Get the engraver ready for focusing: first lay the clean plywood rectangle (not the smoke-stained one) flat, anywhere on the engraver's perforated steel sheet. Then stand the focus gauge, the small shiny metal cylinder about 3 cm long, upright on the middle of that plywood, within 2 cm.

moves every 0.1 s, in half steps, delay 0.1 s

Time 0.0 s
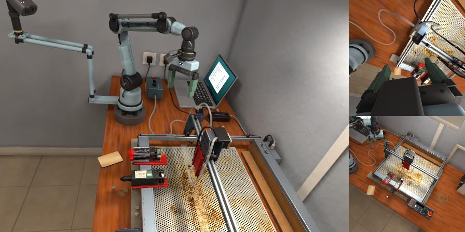C536 R524617453501599487576491436094

hold
R488510494
R471526485499502503500
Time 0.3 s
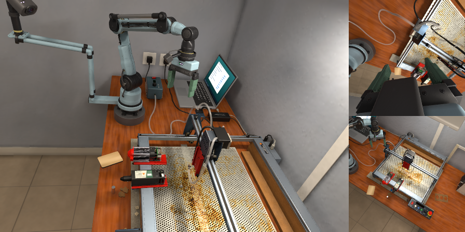C536 R523618453501599487576491436094

R450544475498506505500
R432560464496508511500
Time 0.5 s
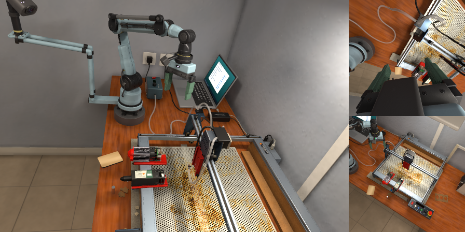C536 R518622450499599487575492434094

R421568460495510513500
R418570459495510513495
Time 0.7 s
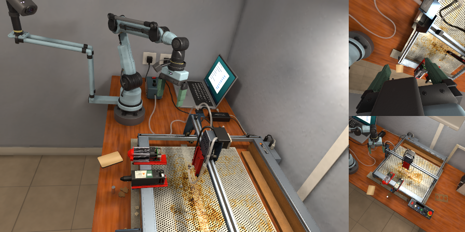C536 R510630446494599485573494432094

R418570457493512514500
R418568457492512515490
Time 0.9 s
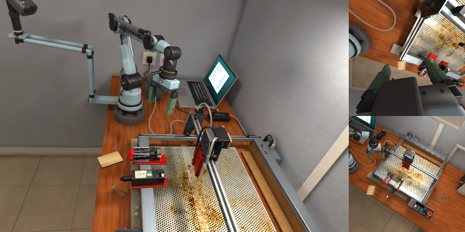C536 R503635443490598484571496430094

R419568457492514515500
R419570457492514515485
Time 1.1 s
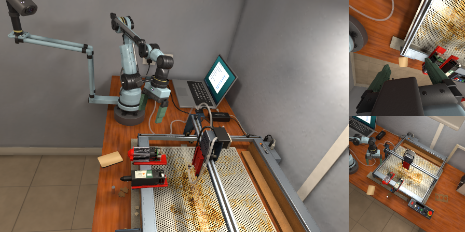C536 R492645437483597482567498425084

R419574457491512518500
R424572457490512516497
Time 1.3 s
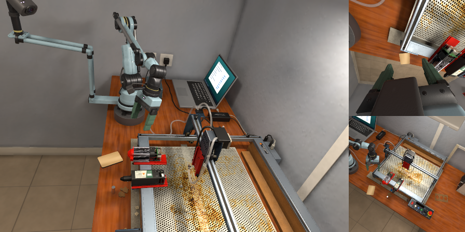C536 R486651433478596480564499423079

R426576456490512516500
R428578457491512513500
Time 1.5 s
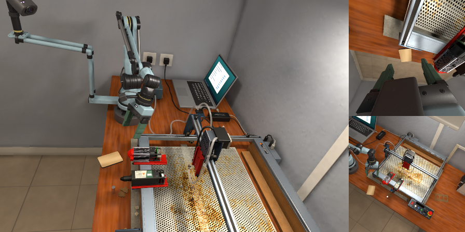C536 R478659429472593478560500420076

R434582459493510512500
R442586461492508511500
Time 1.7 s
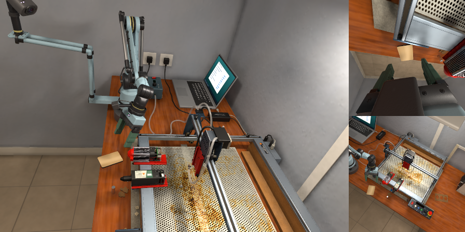C536 R468670423465591477556500417076

R457576470495504507500
R471558481497502504500
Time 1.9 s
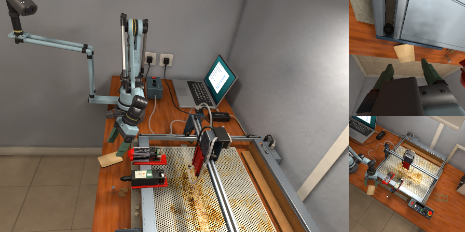C536 R463678420462589475555500416076

R487536491
hold
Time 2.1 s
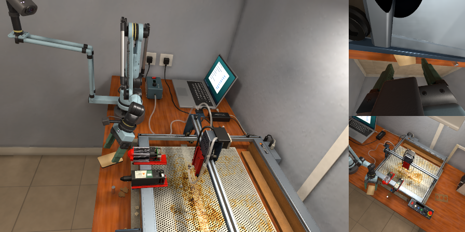C536 R462682419462589475554500416076

hold
hold
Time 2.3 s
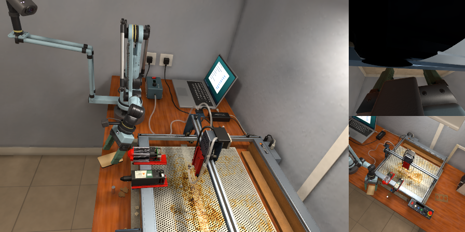C536 R462683419462589475555500416076

hold
R495512498
R490522498
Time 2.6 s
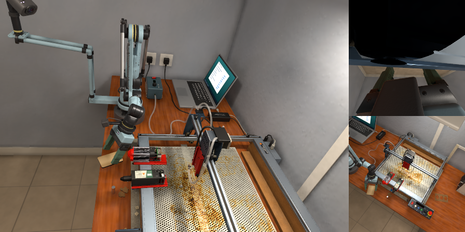C536 R461683419462589475555500416076

R492522497
R495518498
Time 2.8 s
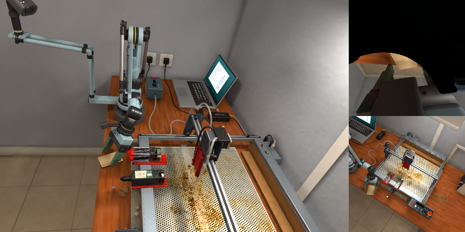C536 R460686419462589475555500416076

hold
hold
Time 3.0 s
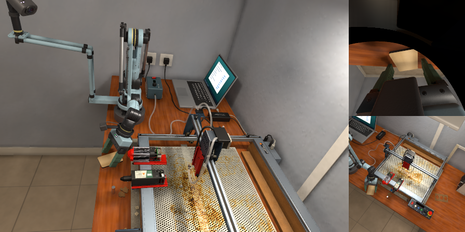C536 R460687418462589475555500416076

R500500500
R500500500500500500460
R500500500500500500460
R500500500500500500460
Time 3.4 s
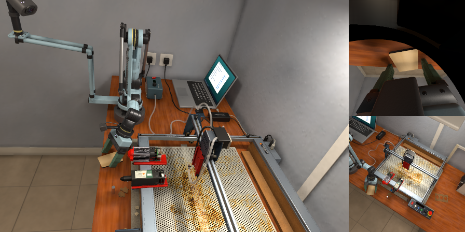C536 R460687418462589475555500416076

hold
R500500500500500500460
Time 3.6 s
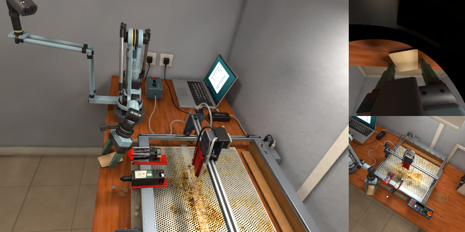C536 R460687418462589475555500416060

R500500500500500500490
R500500500500500500490
R500500500500500500490
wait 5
R506480504
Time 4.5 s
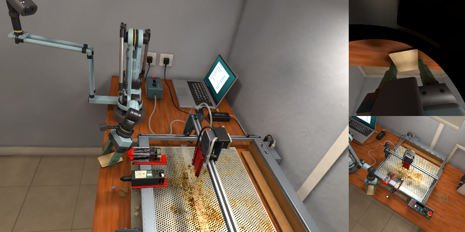C536 R460687418462589475555500416059

R513456509
R519434513
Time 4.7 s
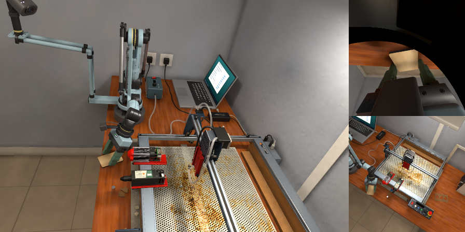C536 R460686419462589475555500416059

R524418513500498500500
R531406509500486500500
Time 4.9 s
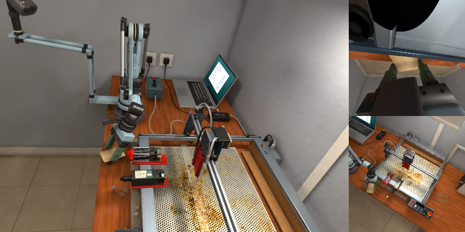C536 R463677420462589475555500416059

R540402505500470500500
R553402504500458500500
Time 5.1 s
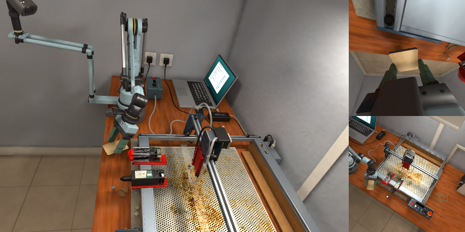C536 R467666421464589473560500420059

R564406500500452500500
R578414496500448500500
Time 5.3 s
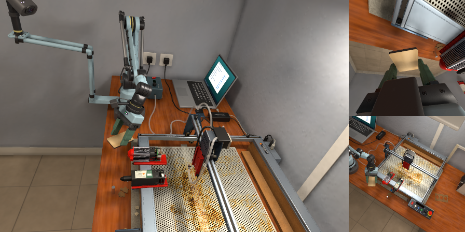C536 R471659422467589469569500428059

R590428493500444500500
R603444493499440498500
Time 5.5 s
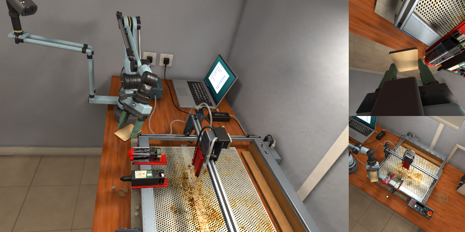C536 R479649421473589464581501442059

R612460493499440498500
R617482495499442498500
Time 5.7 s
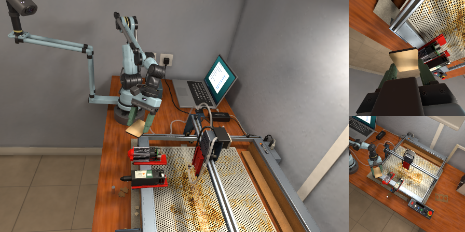C536 R492642421484589458594500466059

R621500498500444500500
R614528501500448500500
